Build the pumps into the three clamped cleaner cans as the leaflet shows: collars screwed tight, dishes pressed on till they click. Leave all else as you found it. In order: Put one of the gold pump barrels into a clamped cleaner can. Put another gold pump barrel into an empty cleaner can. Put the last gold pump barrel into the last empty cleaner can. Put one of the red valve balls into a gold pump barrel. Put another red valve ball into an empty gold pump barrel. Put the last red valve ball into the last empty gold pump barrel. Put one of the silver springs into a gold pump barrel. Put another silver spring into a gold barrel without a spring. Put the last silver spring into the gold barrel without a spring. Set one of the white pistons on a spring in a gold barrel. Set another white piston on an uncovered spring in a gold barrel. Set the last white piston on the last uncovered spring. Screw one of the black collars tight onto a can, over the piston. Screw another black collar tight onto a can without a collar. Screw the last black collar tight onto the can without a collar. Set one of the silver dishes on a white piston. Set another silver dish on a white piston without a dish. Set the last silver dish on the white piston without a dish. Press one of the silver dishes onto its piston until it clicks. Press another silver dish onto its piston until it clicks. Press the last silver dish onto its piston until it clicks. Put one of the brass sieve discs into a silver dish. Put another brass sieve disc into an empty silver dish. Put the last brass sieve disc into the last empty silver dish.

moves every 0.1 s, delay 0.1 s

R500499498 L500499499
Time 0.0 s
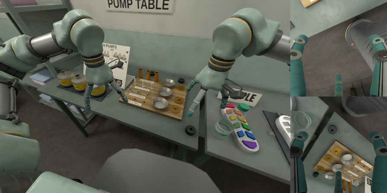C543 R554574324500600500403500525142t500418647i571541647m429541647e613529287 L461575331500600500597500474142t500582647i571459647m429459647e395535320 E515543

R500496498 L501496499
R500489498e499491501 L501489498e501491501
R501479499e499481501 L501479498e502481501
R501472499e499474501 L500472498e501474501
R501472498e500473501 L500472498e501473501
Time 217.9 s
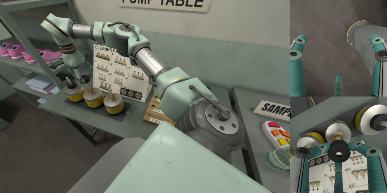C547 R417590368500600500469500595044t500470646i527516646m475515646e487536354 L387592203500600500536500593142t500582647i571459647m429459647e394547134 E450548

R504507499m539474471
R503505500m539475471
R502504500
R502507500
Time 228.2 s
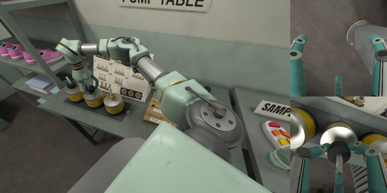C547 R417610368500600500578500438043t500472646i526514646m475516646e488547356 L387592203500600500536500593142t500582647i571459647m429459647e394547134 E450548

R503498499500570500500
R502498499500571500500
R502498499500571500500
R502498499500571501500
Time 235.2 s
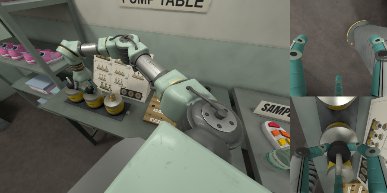C547 R417612368500600500584500554044t500471645i526515646m474515645e487545355 L387593203500600500536500593142t500582647i571459647m429459647e394547134 E450548

R503498500500572500500
R503498500500572500500
R503498500500571500500
R502498499500571500500
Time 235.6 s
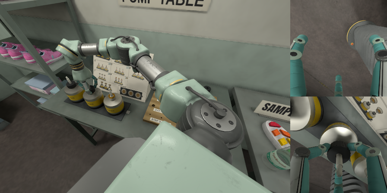C547 R417611368500600500597500475044t500471646i526515646m473515645e487546356 L387592203500600500536500593142t500582647i571459647m429459647e394547134 E450548

R503498499500571501500
R502498499500571501500
R502498499500571500500
R502498499500571500500i461476471m540478472e496512497 Le497500503
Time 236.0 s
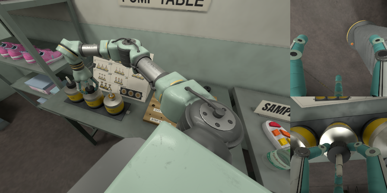C548 R417611368500600500549500413044t500471645i526515646m473515645e488549356 L387592203500600500536500593142t500582647i571459647m429459647e394547134 E450548

R502498499500571500500
R502498499500571500500
R502498499500571500500
R502498499500571501500
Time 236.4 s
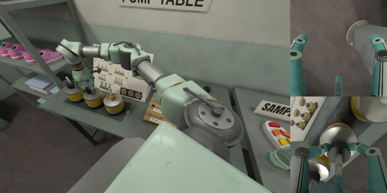C548 R417611368500600500471500404044t500471645i526515646m474515645e487553356 L387592203500600500536500593142t500582647i571459647m429459647e394547134 E450548

R502498499500571501500
R502498499500571501500
R502498499499571500500
R502498499500571500500
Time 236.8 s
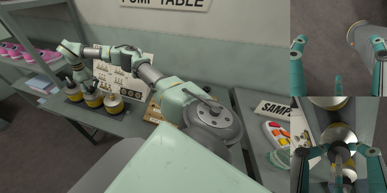C548 R417611368500600500410500455044t500471645i526515646m474515645e487556356 L387592203500600500536500593142t500582647i571459647m429459647e394547134 E450548

R501498500500568500500
R501498500500549500500
hold
hold
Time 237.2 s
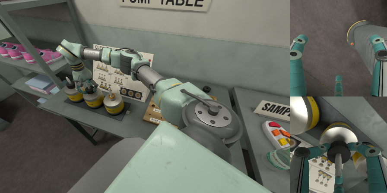C547 R417611368500600500404500529044t500471646i526514646m474515645e487559355 L387592203500600500536500593142t500582647i571459647m429459647e394547134 E450548

hold
R502498500500501500500
hold
hold
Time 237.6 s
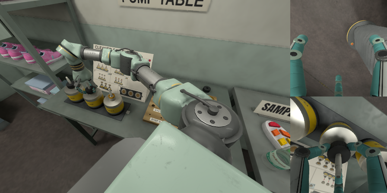C547 R417612368500600500407500537044t500471646i526514646m474515645e486559355 L387592203500600500536500593142t500582647i571459647m429459647e394547134 E450548

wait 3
R502497500
hold
hold
R502497500500498501500t500518493i477487489m522487490
R502497500500496501500t500501500i499500500m501500500
R502497500500493500500t500499500i501500500m499501500
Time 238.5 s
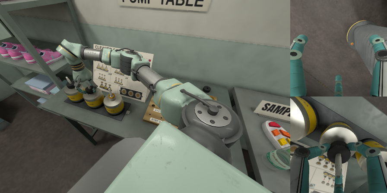C547 R417611368500600500407500536044t500470646i526515646m473515646e487559355 L387592203500600500536500593142t500582647i571459647m429459647e394547134 E450548

R502497500500489500500t500497500i502501500m498502500
R501498500500479500500t500497500i502501500m498502500
R501499500500467500500t500495500i504502500m496502500
R502499500500452500500
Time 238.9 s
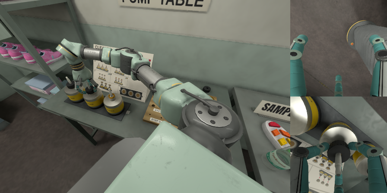C547 R417611368500600500402500521051t500467646i529517646m471517646e487558355 L387592203500600500536500593142t500582647i571459647m429459647e394547134 E450548

R502499500500441500500t500496500i503502500e497496498
R502499500500433500500
R502499499500430500500
R502500499500429500500
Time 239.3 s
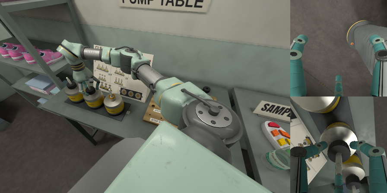C547 R417612368500600500410500456059t500462646i532519646m468518646e487558355 L387593203500600500536500593142t500582647i571459647m429459647e394548134 E450548

R502499500500429500500
R502499500500429500500
R502498500500429501500
R502499500500429501500
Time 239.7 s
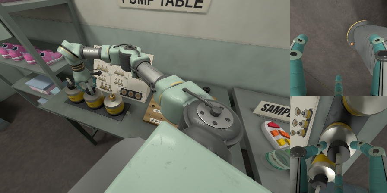C547 R417612368500600500470500404059t500462646i533519646m468518646e487554356 L387593203500600500536500593142t500582647i571459647m429459647e394547134 E450548

R502498500500429501500
R502498499500429500500
R502499499501428500500
R501499499501428500500
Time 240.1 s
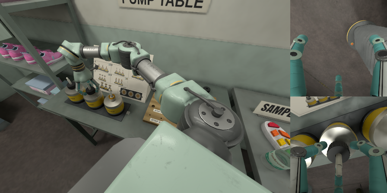C547 R417612368500600500549500413059t500462646i533519646m468518646e487551356 L387593203500600500536500593142t500582647i571459647m429459647e394547134 E450548

R502499500500429500500
R502498500500429500500
R502498500500429500500
R502499500500429500500
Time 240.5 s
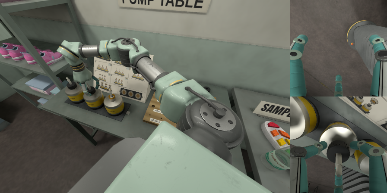C547 R417612368500600500597500476059t500462646i533519646m468518646e487548356 L387593203500600500536500593142t500582647i571459647m429459647e394547134 E450548

R502499500500429500500
R502499500500429500500e497497497
R502499500500429500500 Le498501503
R502499500500429500500
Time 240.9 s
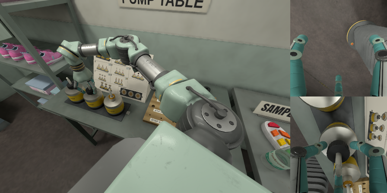C547 R417612368500600500584500554059t500462646i533519646m468518646e487545356 L387593203500600500536500593142t500582647i571459647m429459647e394547134 E450548

R501497500500429500500
R502498500500428500500
R502500499500428500500e497501498
R502499500500429500500
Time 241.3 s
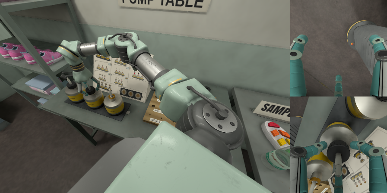C547 R417612368500600500518500598059t500462646i533519646m468518646e486543355 L387593203500600500536500593142t500582647i571459647m429459647e394547134 E450548

R502499500500433500500
R502499500500452500500
R502498500500473500500
hold
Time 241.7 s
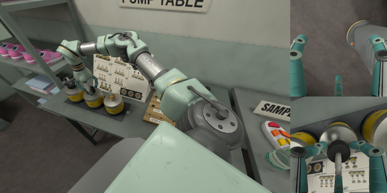C547 R417612368500600500451500587059t500462646i533519646m468518646e486542355 L387593203500600500536500593142t500582647i571459647m429459647e394547134 E450548

hold
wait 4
R502500499
hold
hold
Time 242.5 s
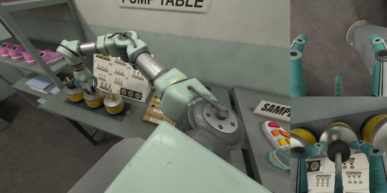C547 R417612368500600500447500585059t500462646i533519646m468518646e486542355 L387593203500600500536500593142t500582647i571459647m429459647e394547134 E450548

hold
R502499500500501500500t500503500i497498500m503499500
R502499500500502500500t500504500i496498500m503498500
R501499500500505500500i496498500
R501499500500507501500t500504500i496498500m503498500
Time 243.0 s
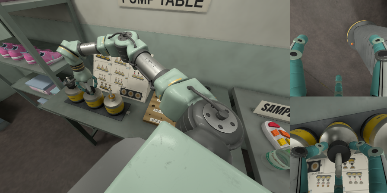C547 R417612368500600500449500586053t500465646i530517646m470517646e486542355 L387593203500600500536500593142t500582647i571459647m429459647e394547134 E450548

R501498500500511501500t500504500i496498500m503498500
R502498500500516500500i496498500
R502499500500527500500t500499500i500500501m503498500
R502499500500538500500t500502500i496498499
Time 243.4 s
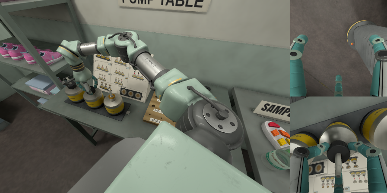C547 R417612368500600500461500592048t500468646i528516647m472516646e486542355 L387593203500600500536500593142t500582647i571459647m429459647e394547134 E450548

R502499500500551500500i495498498m503498499
R502499499499560500500t500504499m503498499
R502499499499567501500
R502499499500569501500m503497499
